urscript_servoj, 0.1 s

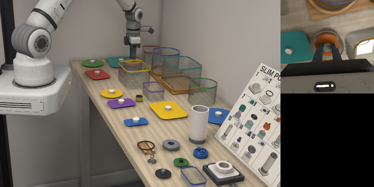R joints -53 44 92 0 44 38, 417 465 70, 0 0 -100, 26 -97 0, 24. Torso joints 564. Base. Camera 491 -1416 671, -2 92 -38, 100 3 4
servoj([-0.9167, 0.7679, 1.6144, -0.0011, 0.7615, 0.6561])
rq_move(198)
set_torso([0.564])
set_base([0.000, 0.000, 0.0000])

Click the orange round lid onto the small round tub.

rq_move(173)
